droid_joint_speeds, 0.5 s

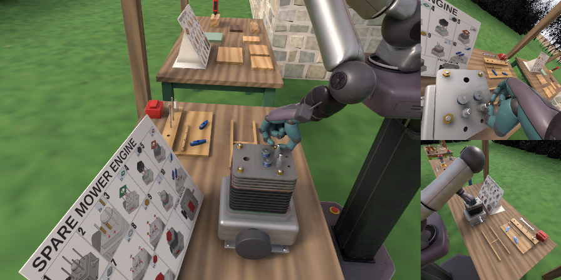R joints -5 61 61 113 90 -87 -26, 392 241 216, 1 1 -100, 73 -69 0, 1, tips 17 35 106, 18 58 108, 6 44 68, -9 40 61, -21 40 55. Torso joints 785. Base. Camera 532 787 628, 3 -81 -59, -100 -6 3

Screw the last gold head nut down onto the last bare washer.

[0.00, 0.00, 0.00, -0.01, 0.02, -0.01, 0.03, 1.00, 0.002, 0.002, 0.000, 0.002, -0.002, 0.000, 0.000, 0.002, -0.006, -0.002, 0.002, -0.003, -0.002, 0.002, -0.007, 0.000, 0.000, 0.000, 0.000]
